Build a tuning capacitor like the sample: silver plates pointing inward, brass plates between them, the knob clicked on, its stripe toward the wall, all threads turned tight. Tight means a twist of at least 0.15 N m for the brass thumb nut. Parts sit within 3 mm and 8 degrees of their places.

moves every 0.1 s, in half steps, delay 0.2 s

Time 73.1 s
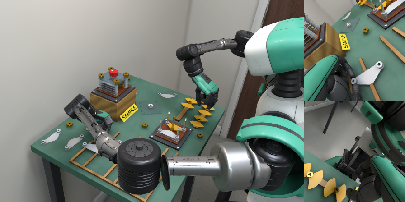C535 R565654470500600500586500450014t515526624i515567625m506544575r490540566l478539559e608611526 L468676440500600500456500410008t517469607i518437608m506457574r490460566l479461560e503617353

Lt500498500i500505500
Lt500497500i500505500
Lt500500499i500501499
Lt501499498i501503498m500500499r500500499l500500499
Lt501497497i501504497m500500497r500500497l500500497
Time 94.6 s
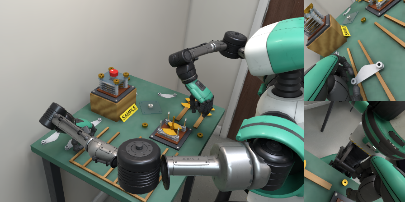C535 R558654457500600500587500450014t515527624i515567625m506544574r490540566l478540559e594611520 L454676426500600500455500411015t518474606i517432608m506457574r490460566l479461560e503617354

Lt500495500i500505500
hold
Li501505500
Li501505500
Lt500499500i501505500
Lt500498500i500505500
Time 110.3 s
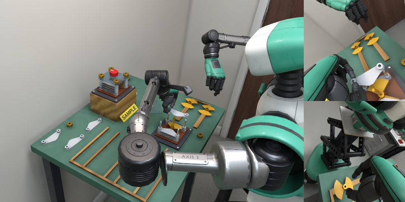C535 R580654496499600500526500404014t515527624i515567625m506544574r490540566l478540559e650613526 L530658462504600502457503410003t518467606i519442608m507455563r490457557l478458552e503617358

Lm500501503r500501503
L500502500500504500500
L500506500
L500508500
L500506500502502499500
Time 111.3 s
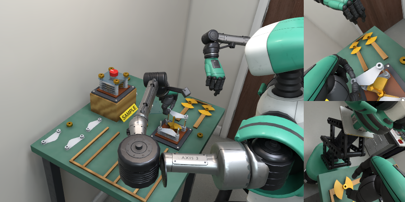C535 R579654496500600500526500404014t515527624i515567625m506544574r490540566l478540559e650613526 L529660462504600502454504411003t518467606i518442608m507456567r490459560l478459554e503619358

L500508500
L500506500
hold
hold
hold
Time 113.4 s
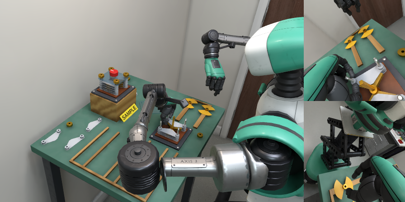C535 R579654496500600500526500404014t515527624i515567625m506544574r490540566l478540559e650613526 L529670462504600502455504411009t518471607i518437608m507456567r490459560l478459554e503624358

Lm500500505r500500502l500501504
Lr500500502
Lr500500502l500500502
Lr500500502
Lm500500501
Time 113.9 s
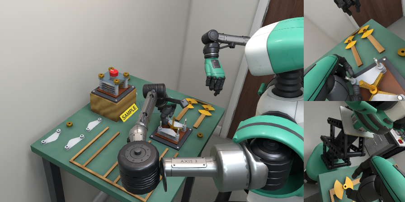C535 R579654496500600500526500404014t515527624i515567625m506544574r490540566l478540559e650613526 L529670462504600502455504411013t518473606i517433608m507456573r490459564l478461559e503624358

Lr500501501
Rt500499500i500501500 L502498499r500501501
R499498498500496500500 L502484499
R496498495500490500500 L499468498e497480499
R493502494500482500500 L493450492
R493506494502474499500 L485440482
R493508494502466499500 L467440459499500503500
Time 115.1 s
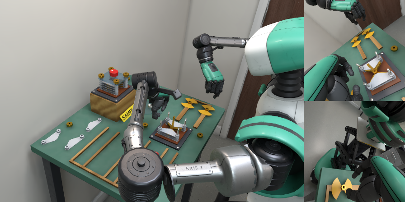C535 R577657494500600500561500421015t515526624i515568625m506544574r490540566l478540559e638614529 L516653445502600502455503411013t518473606i517433608m507457574r490460566l478461559e505617341

R494518496502464499500 L438498421
R494518496500466500500 L446504431498500501500
R496518495500470500500 L462506450
R499516496500474500500 L478506470
R499512496501482502500 L489504487
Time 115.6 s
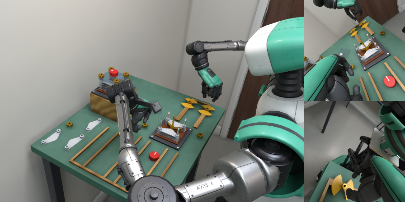C535 R576662493500600500583500444015t515526624i515568625m506544574r490540566l478540559e630615529 L501652425501600501455501411013t518473606i517433608m507457574r490460566l478461559e511617326

R499508498501490502500 L497502497498500501500
R500504500500496500500
R500500500
hold
hold
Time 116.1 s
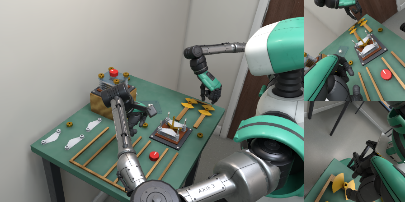C535 R575664493500600500588500452015t515526624i515568625m506544574r490540566l478540559e628616529 L500653424500600500455500411013t518473606i517433608m507457574r490460566l478461559e511618326

R502504499
R503512497
R504524494e500500500
R504530494 Le500494500
R503528497
R502524499
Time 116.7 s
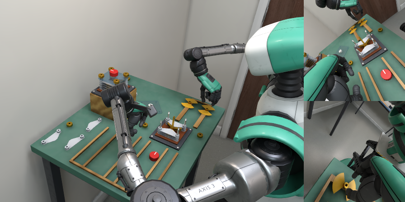C535 R576667492500600500588500452015t515526624i515568625m506544574r490540566l478540559e628616529 L500653424500600500455500411013t518473606i517433608m507457574r490460566l478461559e511617326

R502522499
R500520500
R497516499
R500512500
R500506500
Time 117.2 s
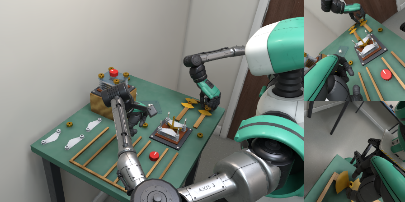C535 R576673492500600500587500452015t515526624i515568625m506544574r490540566l478540559e628618529 L500653424500600500455500411013t518473606i517433608m507457574r490460566l478461559e511617325

hold
hold
Rt500503500i500497500
Rt500505500i500495500
Rt500505500
Rt500505500i500495500
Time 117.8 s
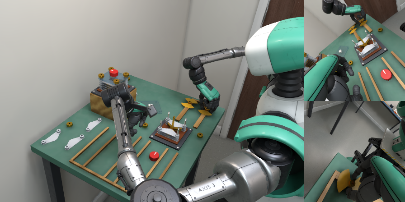C535 R576675492500600500587500452012t515528624i516566626m506543574r490540566l478540559e628618529 L500653424500600500455500411013t518473606i517433608m507457574r490460566l478461559e511617325

Rt500504500i500495500
Rt499504500i500495500
Rt500499500i501494500
Rt500503499i500496499
Rt501508497i501493497m500500498r500500498l501500499
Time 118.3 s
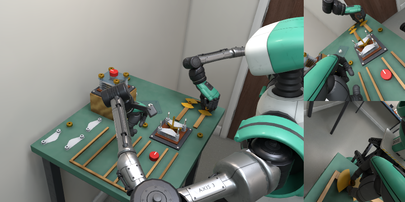C535 R576675492500600500587500452005t515532625i516560626m506543574r490540566l478540559e628618529 L500653424500600500455500411013t518473606i517433608m507457574r490460566l478461559e511617325

Rt501509497m500500497r500500497l501500498
Rt501510497i502492497m500500497
R502492499t501511497i502490497m500500497r500500497l500500498
R502482499i502489497m500500497r500500497l500500498
R500474500t500512497i501488496m500500497l500500498
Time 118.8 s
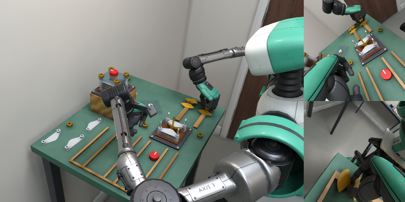C535 R576674492500600500587500452003t515534624i516559625m506544570r490540562l479540556e628618529 L500653424500600500455500411013t518473606i517433608m507457574r490460566l478461559e511617325

R500470500t501512497m500500497r500500497l501501498
R500472500
R500478500m500500497r500501497l500501498
R502488499
Rm500500497l500500498
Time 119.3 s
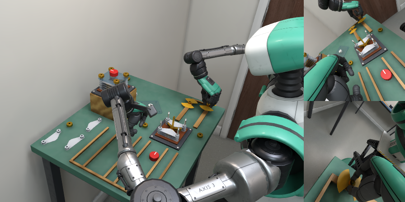C535 R576668492500600500587500452003t515534624i516559625m507544567r490540559l479541554e628616529 L500653424500600500455500411013t518473606i517433608m507457574r490460566l478461559e511617325

Rr499501498l500501498
hold
R497498499m500501498r500501499
R493488492
R483476483r500502499
R465458464500502500500
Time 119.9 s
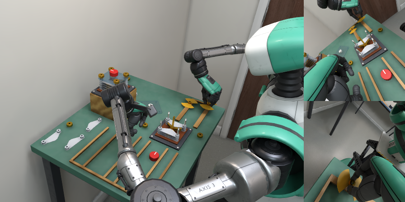C535 R576667492500600500587500451003t515534624i516559625m507545563r490542556l478542551e627616529 L500653424500600500455500411013t518473606i517433608m507457574r490460566l478461559e511617325

R448448447e429480493
R435448435e412478486
R429454431e404476476
R425464426501502502500
R422472423
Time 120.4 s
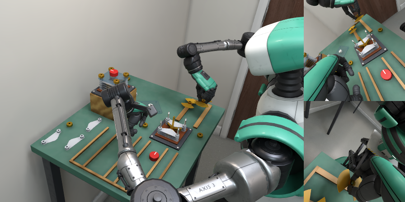C535 R563656480500600500587500451004t515534624i516559625m507545562r490543556l478542551e608611526 L500653424500600500455500411013t518473606i517433608m507457574r490460566l478461559e511617326

R422484423
R422492423498502501500e409492446
R428502429e422492446
R439508440e439498452
R457510459
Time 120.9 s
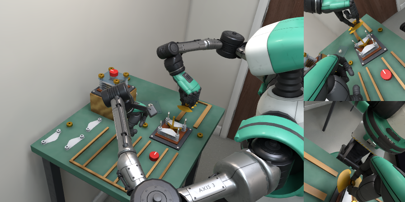C535 R543651460500600500586500449004t515534624i516559625m507545562r490543556l478542551e584609513 L500653424500600500455500411013t518473606i517433608m507457574r490460566l478461559e511617326

R474510476
hold
R497502499
R500500500499500503500
hold
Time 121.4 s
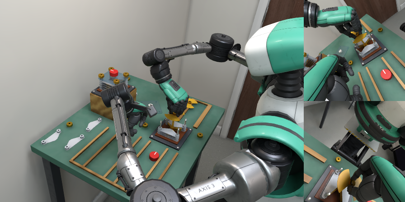C535 R534653452499600500586501449004t515534624i516559625m507545562r490543556l478542551e577609508 L500653424500600500455500411013t518473606i517433608m507457574r490460566l478461559e511617326

hold
R500504500500498496500
R500508500502496493500
R500508500
R500504500
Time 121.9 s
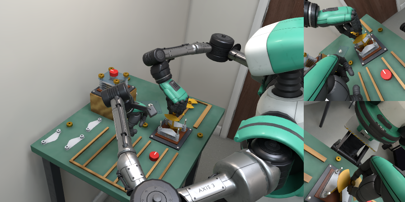C535 R534654452501600500587499450004t515534624i516559625m507545562r490543556l478542551e577610507 L500653424500600500455500411013t518473606i517433608m507457574r490460566l478461559e511617325

R500504500
R500504500
R500506500
R500508500
R500508500
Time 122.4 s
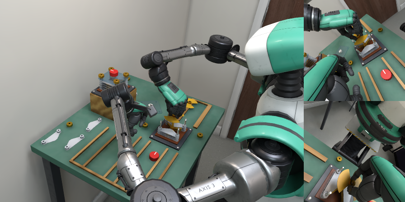C535 R534655452502600501587499451004t515534624i516559625m507545562r490543556l478542551e576611506 L500653424500600500455500411013t518473606i517433608m507457574r490460566l478461559e511617325

R500508500
hold
R500502500499500498500
hold
R502498499500500500500
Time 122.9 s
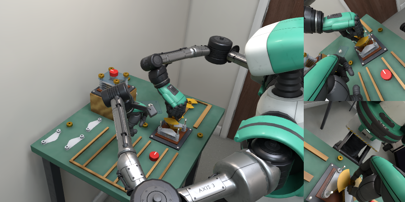C535 R534657452502600501587499451004t515534624i516559625m507545562r490543556l478542551e576612506 L500653424500600500455500411013t518473606i517433608m507457574r490460566l478461559e511617325

R502498499
hold
R500500500
R500508500
R500518500
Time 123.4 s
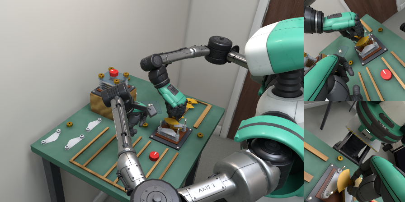C535 R534657452502600501587498451004t515534624i516559625m507545562r490543556l478542551e576612507 L500653424500600500455500411013t518473606i517433608m507457574r490460566l478461559e511617325

R500528500
R500532500e500508500
R501534502
R500530500
R502524499
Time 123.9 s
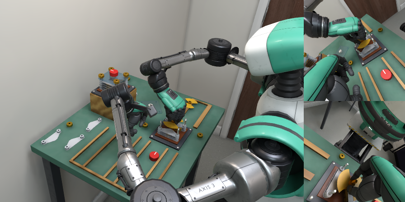C535 R534663452502600500587498451004t515534624i516559625m507545562r490543556l478542551e576614507 L500653424500600500455500411013t518473606i517433608m507457574r490460566l478461559e511617325

R500514500t502509497i502491497
R501506502t501503499i501497499
Rt500499500i500501500
Ri499501500
Rt499498500i499502500
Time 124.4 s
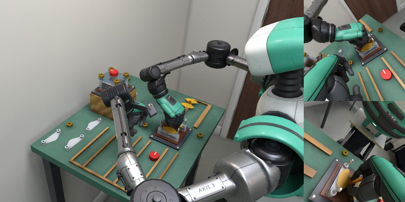C535 R534668452502600501587498451005t516533624i516560626m507545562r490543556l478542551e576616507 L500653424500600500455500411013t518473606i517433608m507457574r490460566l478461559e511617325

Rt500498500i500502500
Rt500494500i500506500m500500502r500499501l500499501
Rt500495500m500497505r500499502l500500503
Rm500500507r500498506l500498505
Rm500498509r500499504l500499503
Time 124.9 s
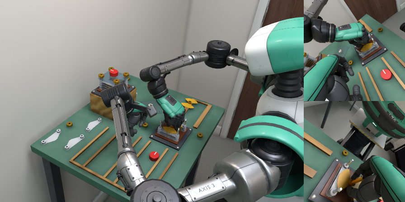C535 R534668452502600501587498451011t515528624i515565626m507545563r490543556l478541551e576616507 L500653424500600500455500411013t518473606i517433608m507457574r490460566l478461559e511617325

Rm499501510r500498506l501498505
Rm499501510r500499505
Rm499502508l501499503
Rl500500502
Rm500501503r500500501
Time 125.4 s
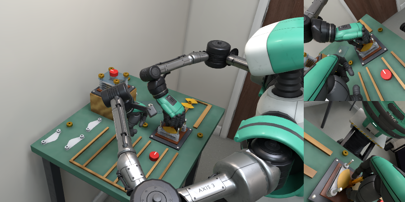C535 R534668452502600501587498451015t515526624i515568626m506544578r490540565l479539559e576616507 L500653424500600500455500411013t518473606i517433608m507457574r490460566l478461559e511617325

R500496500m500499500 L498498501t499501500i500499500
R500484500m501498497 L487496500500494500500
R503468503 L474494499500486500500
R515448524m500499497e520474520 L452494499500472500500t500501500
R531436548501500502500m500500497e539468536 L434496499501460502500
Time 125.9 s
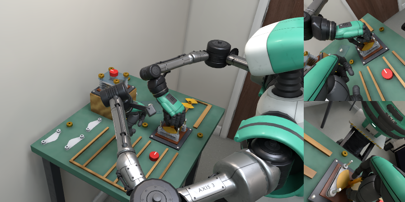C535 R535663453502600500587498451014t515526624i515567626m506543578r490540566l478539560e577615507 L496652424500600500461500408014t517474606i517432608m507456574r490460566l478461559e511617325

R545444573e559474548 L423500501501448502500
R551462585499500503500m500500498e571484552 L422504502498444501500
R551482585m500500499e574494549 L423510501498442501500
R545496575 L423514501501440502500
R531504555 L423518499501440502500
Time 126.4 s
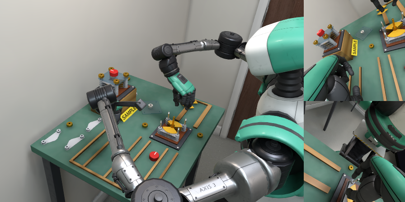C535 R546653472500600500587500451014t515526624i515567626m506543575r490540566l478539560e592610519 L476653424501600500508500400015t517474606i517432608m507456574r490460566l478461559e511616325

R518506532 L425520498501440502500
R509504514 L425522500501440502500e493494515
L425526500499442503500
L425528500499442503500
L425534500501444502500
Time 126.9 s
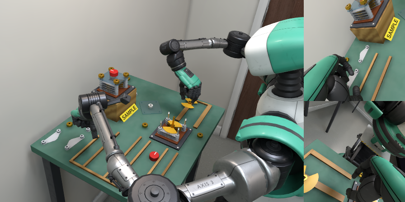C535 R550654478500600500587500451014t515526624i515567626m506543575r490540566l478539560e599611523 L458658423500600500554500416015t517474606i517432608m507456574r490460566l478461559e509615329

L432534500501452502500
R500500500 L442534500498460501500
L460526500498474501500
L477518500499484503500
L490508502
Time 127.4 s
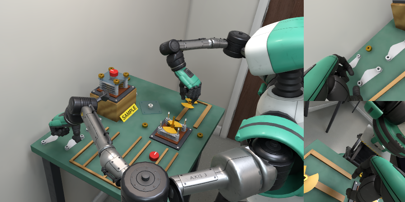C535 R550654478500600500587500451014t515526624i515567626m506543575r490540566l478539560e599611523 L441666423501600500582499443015t517474606i517432608m507456574r490460566l478461559e506618337

hold
hold
L502500499
hold
L499506498
R500498500501500502500 L499512498
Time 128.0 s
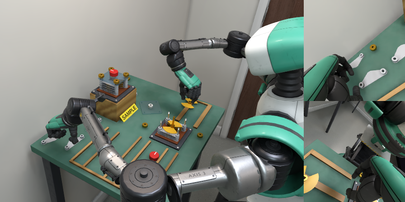C535 R550654478500600500587500451014t515526624i515567626m506543575r490540566l478539560e599611523 L440668423500600500584500446015t517474606i517432608m507456574r490460566l478461559e506618338

L499522498
L499528498
L499528498e500504500
L499524498502498499500
L499520498
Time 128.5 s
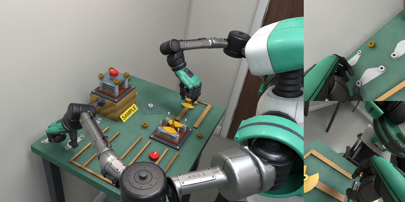C535 R550654478500600500587500451014t515526624i515567626m506543575r490540566l478539560e599611523 L440673423500600500584500446015t517474606i517432608m507456574r490460566l478461559e506620338

L502520499500500500500
L500516500
L500512500
hold
hold
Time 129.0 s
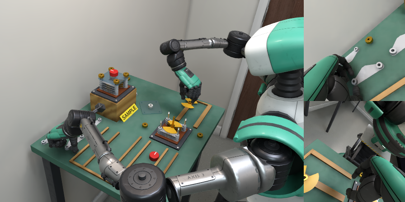C535 R550654478500600500587500451014t515526624i515567626m506543575r490540566l478539560e599611523 L439678423500600500584500446015t517474606i517432608m507456574r490460566l478461559e506621338

Lt500497500i500503500
Lt501495500i501505500
Li501505500
Lt500497500i500505500
Lt500498500i500505500
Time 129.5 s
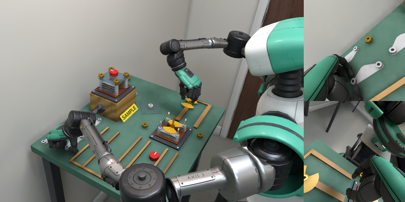C535 R550654478500600500587500451014t515526624i515567626m506543575r490540566l478539560e599611523 L439678423500600500584500446008t518470607i518437608m507456574r490460566l478461559e506621338

Lt500498500i501505500
Lt500498500i501506500
Lt500497500i501506500
Lt500499499i500502498
Lt501497498i501503497m500500497r500500498l501500498
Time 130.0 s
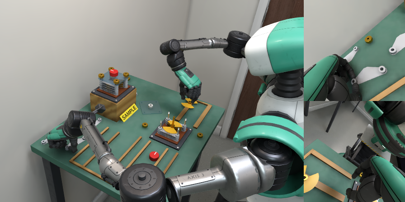C535 R550654478500600500587500451014t515526624i515567626m506543575r490540566l478539560e599611523 L439678423500600500584500446004t517468607i519443609m507456574r490460566l478461559e506621338

Lt501496497i501503496r500500497
L500492500t501495498i501505498m500500497l501499497
L500482500m500500497r500500497
R502500499 L500472500m500500497r500500497l501500498
L500468500m500500497l500500498
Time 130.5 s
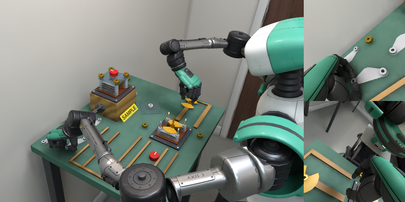C535 R550654478500600500587500451014t515526624i515567626m506543575r490540566l478539560e599611523 L439677423500600500584500446002t518467606i519442608m507456571r490460563l479460556e506621338

L500470500m500500497r500500497l500500498
L502478499
L502490499i500506497m500500497r500499497l500499498
hold
Lm500500497r500499498l500499498
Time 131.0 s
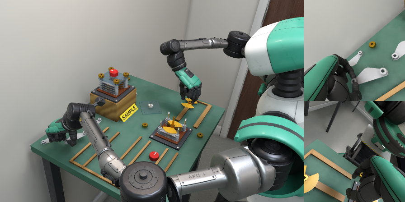C535 R550654478500600500587500451014t515526624i515567626m506543575r490540566l478539560e599611523 L439671423500600500584500446002t518467607i519443608m507456566r490460559l479460554e506619338

hold
L503498501
L511490502500504500500m500499499r500499499l500499499
L524482506500508500500
L545470513500518500500
L568462521500528500500e507482478
